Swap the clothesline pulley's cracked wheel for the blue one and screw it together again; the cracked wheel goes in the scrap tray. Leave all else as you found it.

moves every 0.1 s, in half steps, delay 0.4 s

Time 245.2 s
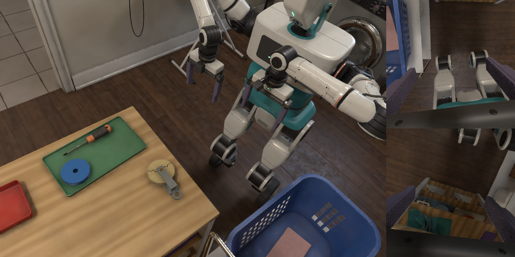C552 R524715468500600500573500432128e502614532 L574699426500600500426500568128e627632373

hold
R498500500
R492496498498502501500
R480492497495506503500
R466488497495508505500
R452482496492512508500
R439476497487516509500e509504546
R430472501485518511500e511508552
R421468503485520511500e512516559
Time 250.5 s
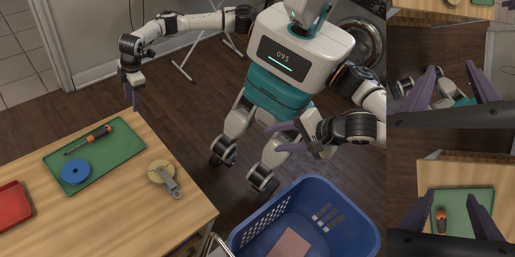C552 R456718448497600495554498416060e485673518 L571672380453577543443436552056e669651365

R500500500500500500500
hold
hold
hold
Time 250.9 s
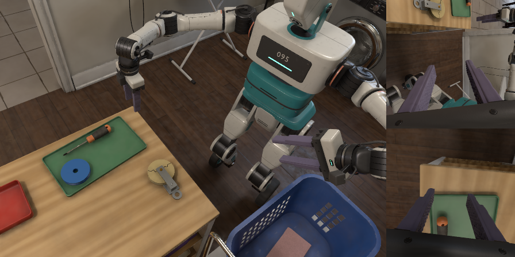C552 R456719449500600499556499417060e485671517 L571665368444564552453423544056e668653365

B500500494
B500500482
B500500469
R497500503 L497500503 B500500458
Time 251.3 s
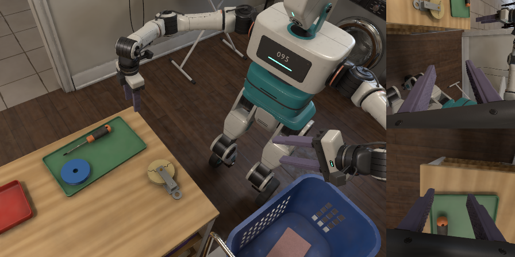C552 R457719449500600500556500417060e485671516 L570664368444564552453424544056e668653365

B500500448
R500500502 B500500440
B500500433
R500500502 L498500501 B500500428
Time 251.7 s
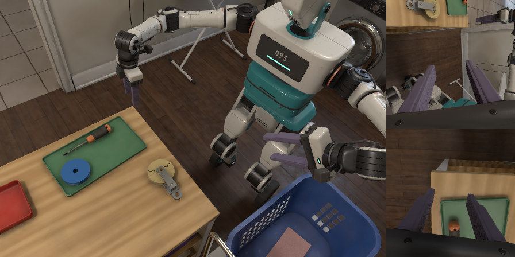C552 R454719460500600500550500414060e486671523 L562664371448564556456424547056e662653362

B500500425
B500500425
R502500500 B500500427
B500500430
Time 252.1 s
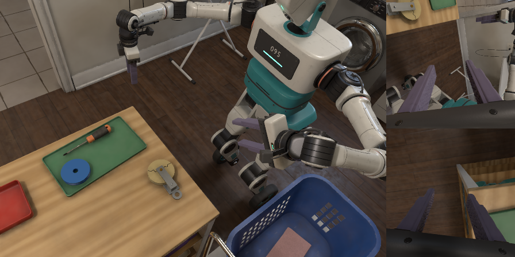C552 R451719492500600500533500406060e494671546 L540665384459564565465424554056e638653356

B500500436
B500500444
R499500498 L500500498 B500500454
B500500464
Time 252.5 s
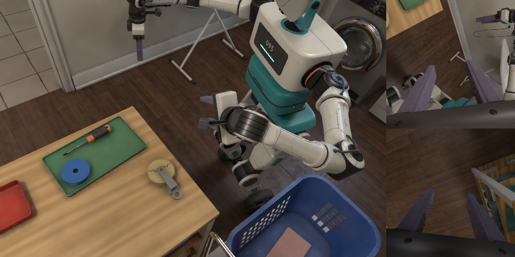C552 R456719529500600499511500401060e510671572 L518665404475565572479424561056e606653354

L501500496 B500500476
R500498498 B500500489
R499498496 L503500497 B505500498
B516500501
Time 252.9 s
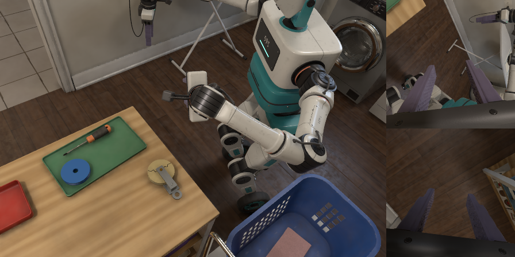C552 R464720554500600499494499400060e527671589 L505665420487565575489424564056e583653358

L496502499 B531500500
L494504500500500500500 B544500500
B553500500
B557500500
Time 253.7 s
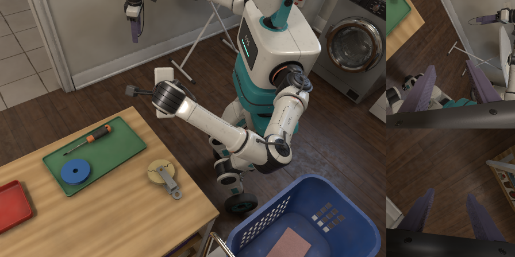C552 R445719555499600500491500400060e512671590 L482665420489565576491424564056e560653356

B523500501
B509500501
R504498501 B501500506
B499500515
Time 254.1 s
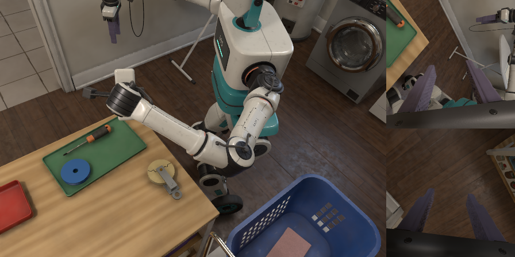C552 R422720552500600500491500400060e489671586 L459665417489565576491424564056e536653353

B499500527
R497502495 L499502498 B500500538
B501500547
L502500499 B501500555
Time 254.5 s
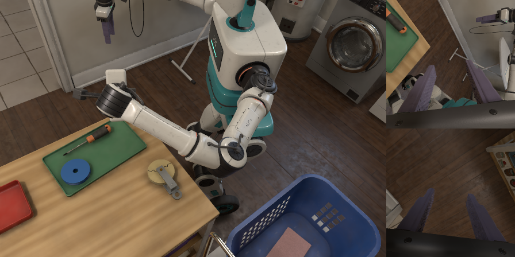C552 R418719549500600500493500400060e482671585 L457664415488565575490424564056e530653352

L500500498 B500500563
R500498500 B500500569
R500498498 B500500573
B500500576
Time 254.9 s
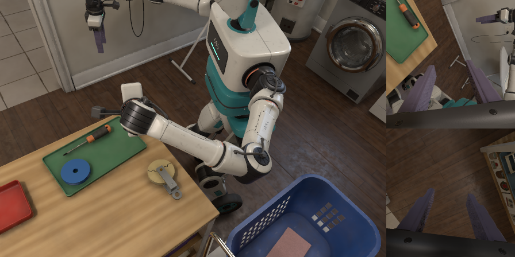C552 R410720530500600500505500400060e471671575 L466664402479565573482424562056e545653349

B500500578
L502500500 B500500577
B500500575
B500500571
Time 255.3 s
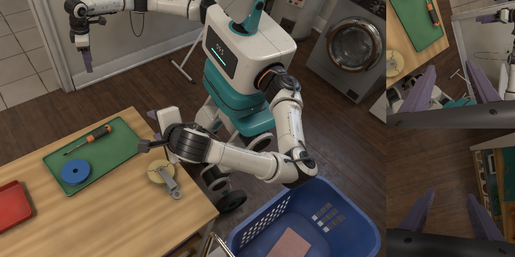C552 R404719495500600500527500404060e454671553 L486664382463564567469424557056e574653347

B500500566
B500500559
B500500551
R500500502 L498500501 B500500542
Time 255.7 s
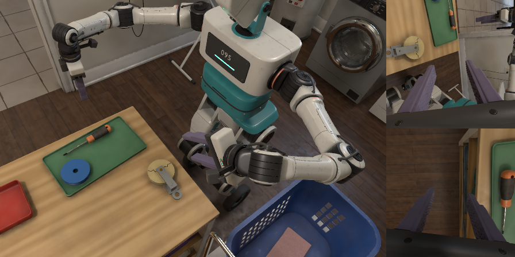C552 R406719456500600500548500412060e441671524 L512664365449564557457424548056e606653353

B500500532
B500500521
R498500501 B500500510
R497500503 L498500501
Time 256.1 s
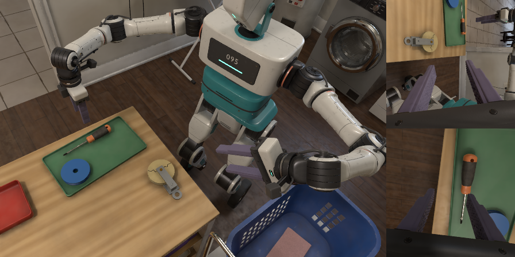C552 R413719429500600500563500422060e436671500 L533664358440564547449423540056e629654362

hold
L498500500
hold
hold
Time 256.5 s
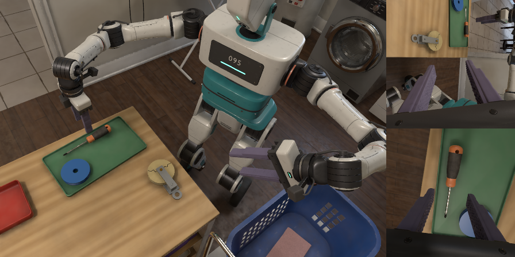C552 R416719421500600500567500426060e435671491 L540664356437564544447424537056e637653367

hold
R502514500500500500480
R504530501
R503554503
R505572503500502500500
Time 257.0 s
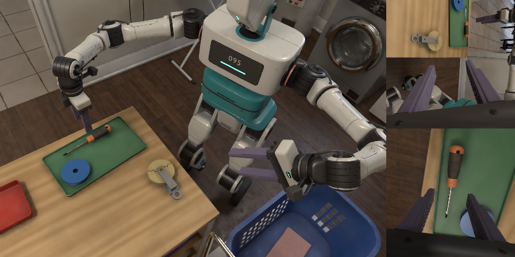C552 R416719421500600500567500426060e435671492 L540665356437565544447424537056e637653366

R506578501
R504572501
R502558500500500500500
R500542500
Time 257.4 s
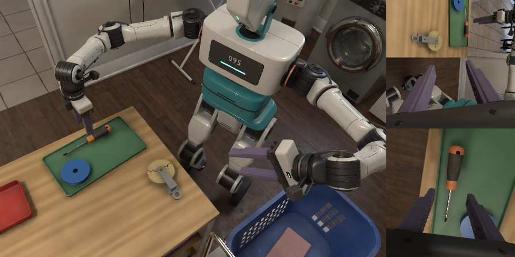C552 R416726422500600500567500426048e435674493 L540664356437564544447424537056e637653366

R500528500
R500516500
hold
hold
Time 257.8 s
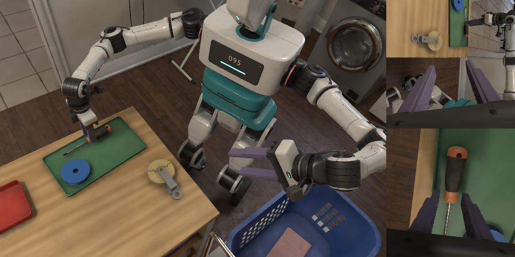C552 R417741422500600500566500425040e436680495 L540664356437565544447424537056e637653366

R500500500500500500460
hold
hold
hold
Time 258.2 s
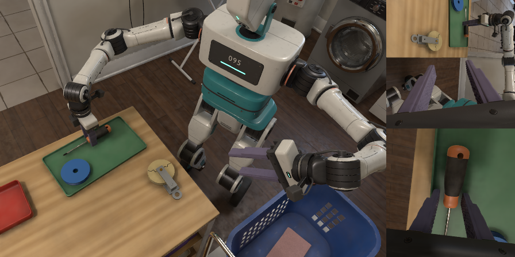C552 R417746422500600500566500425040e436682495 L540664356437565544447424537056e637653366

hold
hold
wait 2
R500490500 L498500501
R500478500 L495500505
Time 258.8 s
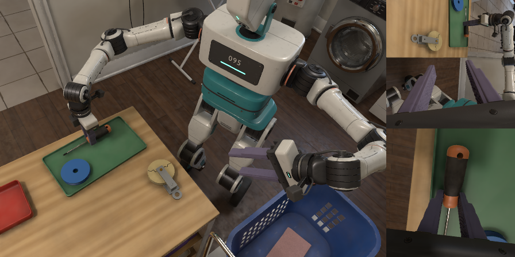C552 R417746422500600500566500425026e436682495 L540664356437565544447424537056e637653366

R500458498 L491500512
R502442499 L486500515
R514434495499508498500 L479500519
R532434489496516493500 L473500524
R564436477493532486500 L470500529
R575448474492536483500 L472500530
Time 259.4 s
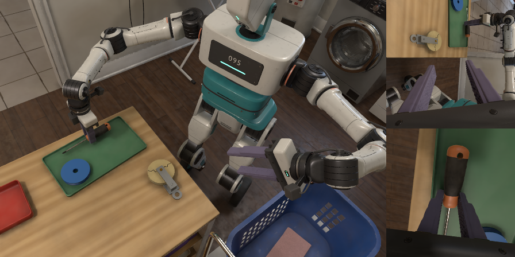C552 R417741422500600500566500425027e436680495 L538665358437565544447424537056e637653366

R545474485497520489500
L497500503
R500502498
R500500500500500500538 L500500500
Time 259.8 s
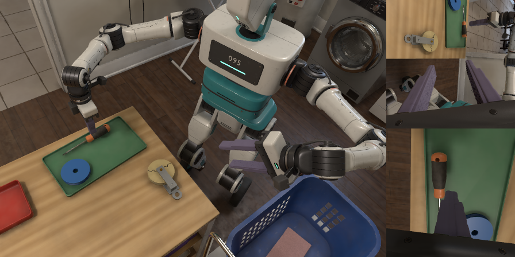C552 R425726419505600496555494417000e435676494 L533665363437565544447424537056e635653366

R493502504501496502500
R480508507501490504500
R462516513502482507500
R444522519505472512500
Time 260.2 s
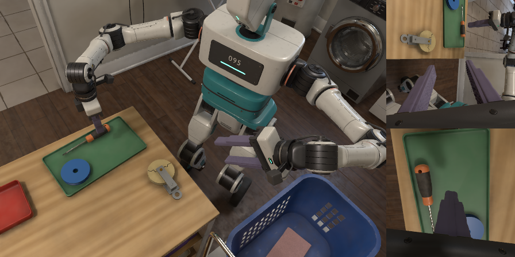C552 R431723417509599494547490412000e435676493 L531665365437565544447424537056e634653365

R444520519507472512500
R457514514506478510500
R475508508503488505500
hold
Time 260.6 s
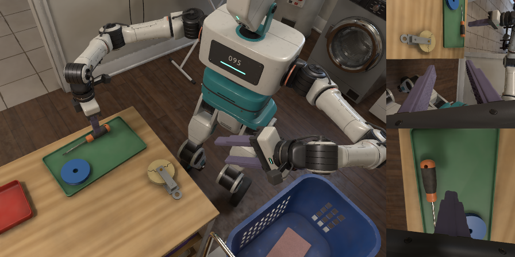C552 R426725419506600496554493416000e435675494 L531665365437565544447424537056e634653365

hold
R500500500500500502500
hold
hold
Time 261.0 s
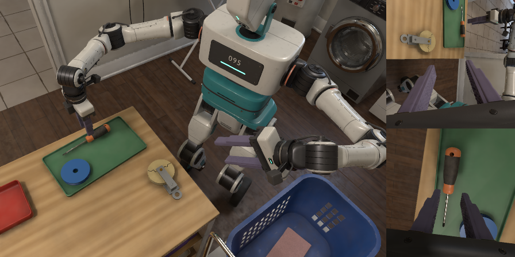C552 R417728422501600500567500426038e435675493 L531665365437565544447424537056e634653365

R502526500
R502554500
R500564500
R500562500
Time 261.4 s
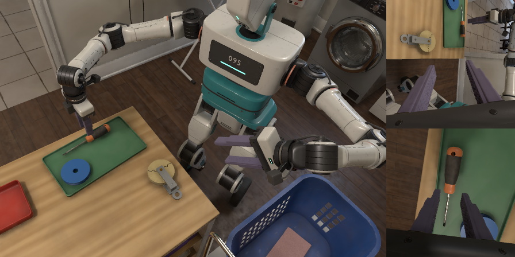C552 R417728422500600500567500426038e435675494 L531665365437565544447424537056e634653365

R502548499
R500530498
R500516500
R500510500
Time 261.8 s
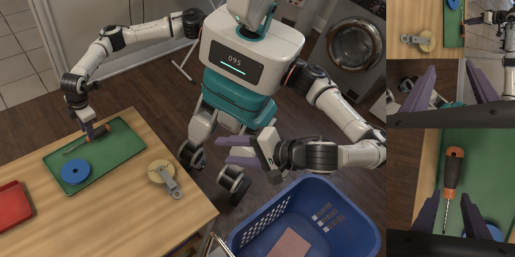C552 R417737422500600500567500426038e435678494 L531665365437565544447424537056e634653365

hold
hold
R500500500500500498462
hold
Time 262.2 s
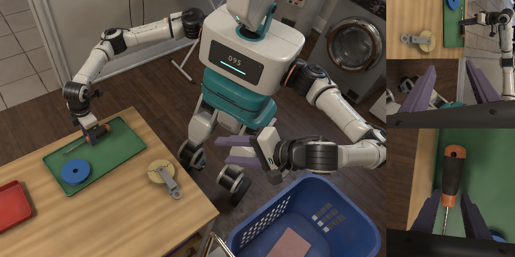C552 R417745422500600500567500426038e436681494 L531665365437565544447424537056e634653365

hold
hold
hold
hold
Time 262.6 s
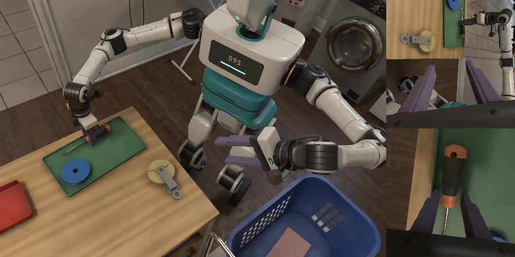C552 R417746422500600500567500426038e436681494 L531665365437565544447424537056e634653365

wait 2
R500490500 L498500501
R500478500 L497500503
R500458500 L494500507
R502442499 L491500510
R514434495499506498500 L486500513
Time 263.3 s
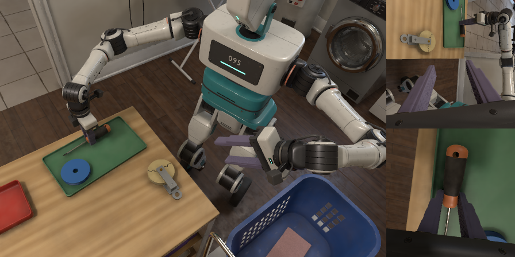C552 R417746422500600500567500426026e436681494 L531665365437565544447424537056e634653365

R534434490496516493500 L484500514
R564436477493532486500 L481500520
R591438467491546479500 L478500523
R606438463492552475500 L475500525
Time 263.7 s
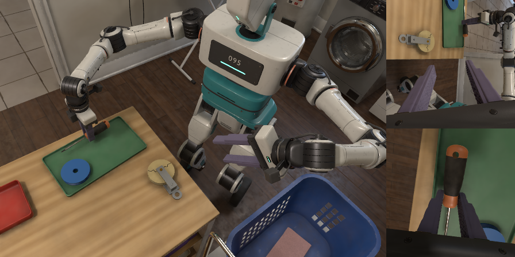C552 R417737422500600500567500426026e435678494 L530665366437565544447424537056e634653365

R609438462492554473500 L473500526
R609438460493552469500 L470500529
R609438460496552468500 L470500529
R609438462498552467500 L473500526
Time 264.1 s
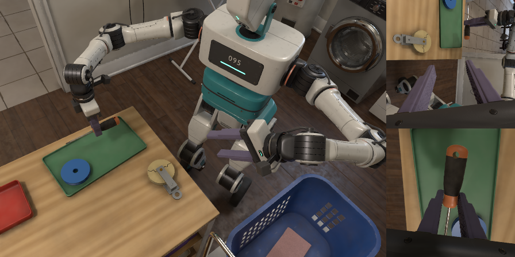C552 R430723417509599494548490413026e435675493 L525665370437565544447424537056e631653364

R609438462500550467500 L476500523
R609436460503548466500 L481500520e488490499
R607436461505548464500 L483500516
R602438464506546462500 L486500513
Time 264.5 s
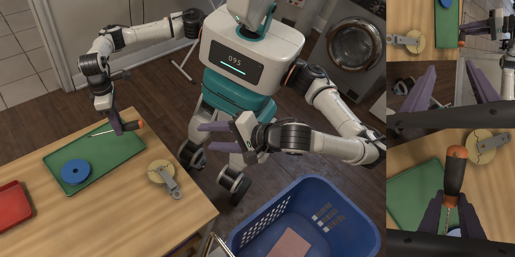C552 R454710409525595482507480402026e436675490 L519665376437565544447424537056e627652363

R593444466505542464500 L489500510
R570458475505530472500 L492500506
R543472484504518483500 L495500505
R520486493502508490500
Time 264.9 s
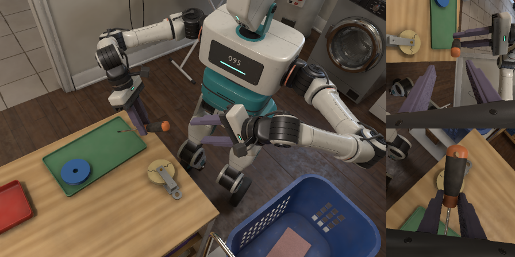C552 R478696401539588472466486407026e438675483 L514665381437565544447424537056e624651363

hold
R500500500498500500500
hold
hold
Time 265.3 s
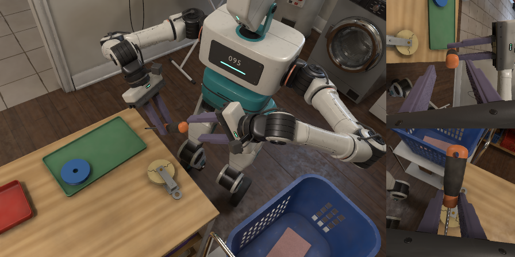C552 R494686395549580465443499418026e440674477 L512665382437565544447424537056e623651363

L492508506
L481518516498500500500
L471528524496500499500
L462536527
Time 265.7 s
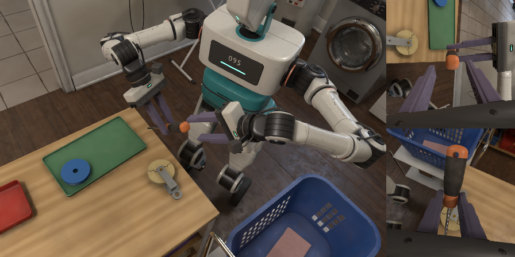C552 R495686395550579465442500418026e440674477 L512665383437565544447424537056e623651363

L460542529
L460542527
R500500500 L465536524
L472530520
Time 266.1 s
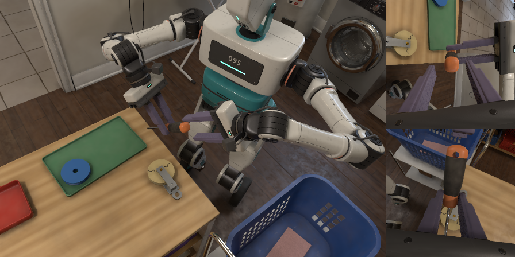C552 R494686395550579465442500418026e440674477 L508668386438565543447424538056e620651362

L480520513e490498499
L488512507
L495504503
hold
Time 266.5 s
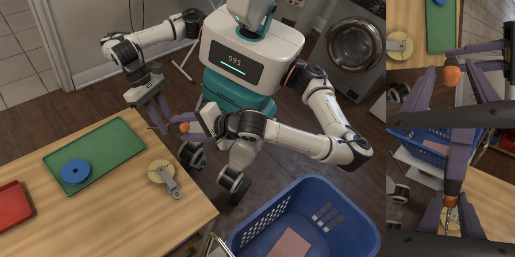C552 R494686395550579465442500418026e440674477 L500677391438566543447424538056e614654361

hold
L502500500500500500460
L500500500500500500460
L500500500500500500460
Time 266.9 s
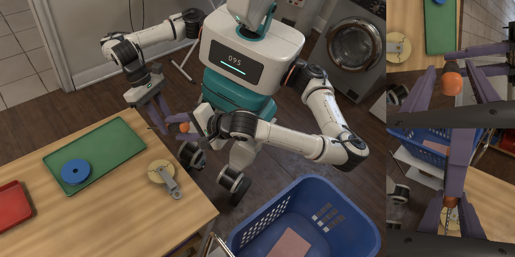C552 R494686395550579465442500418026e440674477 L497680393438566543447424538056e612654361

hold
L500500500500500500460
L500500500500500500470
hold
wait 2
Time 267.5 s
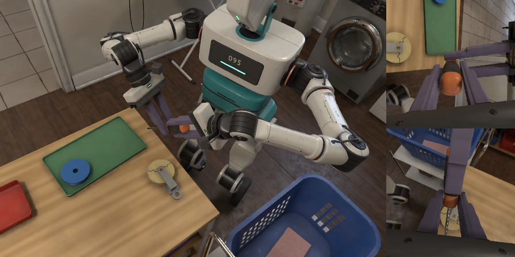C552 R494686395550579465442500418026e440674477 L497680394437565543447424538030e612654361

hold
R500500500500500500526
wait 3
L500500500
hold
R497494503
R490484506
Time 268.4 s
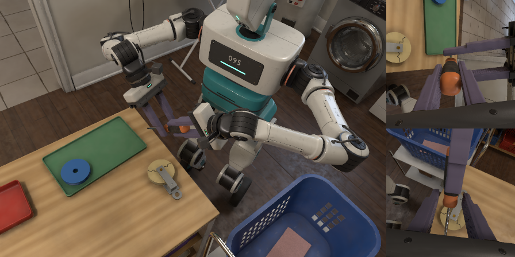C552 R494686395550579465442500418053e440674477 L497680394438565543447424538029e612654361

R480468513
R469452523
R468452527503506503540
R479470528507516504540
R494496525511528507540 L506502493494502499500
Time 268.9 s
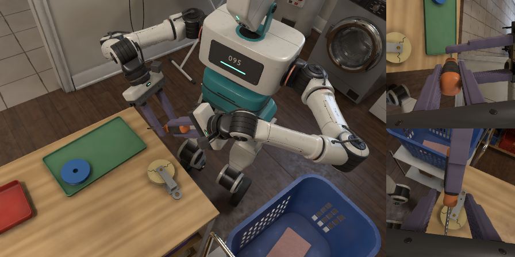C552 R493684396550579465442500418052e439673478 L497681394438565543447424538029e612654361

R505518522514538512540 L512504485487506495500
R513530520514542512540 L517508475482510491500
R513532520512544511540 L522512469478514488500
R513532520508546510540 L523512465474516487500
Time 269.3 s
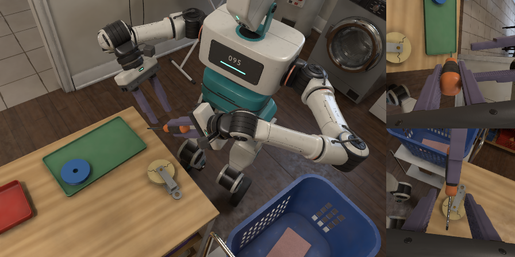C552 R488675401546581464438501422052e438668481 L497680394438565543447424538029e612654361

R513532520506546510540 L523512465474516487500
R513532522504546509540 L520512470475516485500
R513532520502546509524 L514512477475518485500
R513530520500548508500 L504510484475520485500
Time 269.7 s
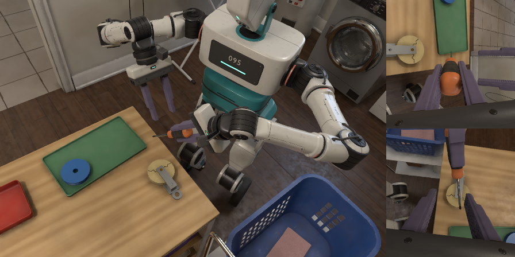C552 R489681406527588460417501445053e437665483 L500682389445574538446433551029e610651362

R515528520496548509500e509474473 L496512491477520484500
R514532516492546508500e512456476 L488510497477520484500
R514536510490548508500e519444468 L480510507478520482500
R518542494488550507500e535438445 L472508513480520482500
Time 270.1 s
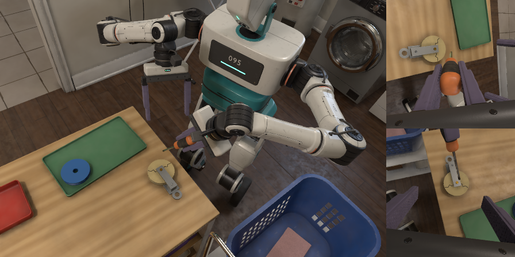C552 R492688410505590457403495477118e437662482 L505685382458586529448451570029e606647362

R520552478483552508500e555438423 L466508520480520482500
R521562460479552509500e576450406 L462508521480522482500
R521570443473554508500e595464396 L461508523482522481500
R522576431469552507500e615478395 L464508522484520481500
